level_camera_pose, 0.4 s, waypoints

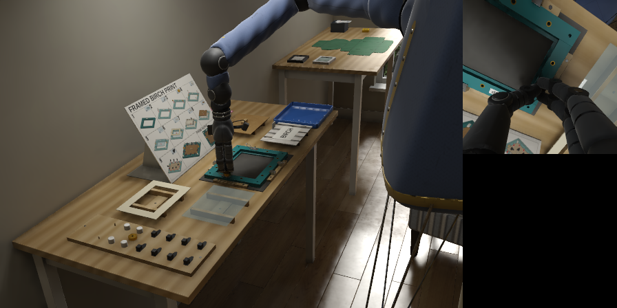R -62 721 1431, 1 100 -1, -3 -1 -100, 0, tips 0 -8 176, 15 4 177, -15 5 177. Base. Camera 773, -3 43 90, 100 6 0
R484680608501600499497499400000t500500500i500500500m500500500 B500500500

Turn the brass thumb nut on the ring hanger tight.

R486681607501600500427501431000t500502499i500501501m500500501
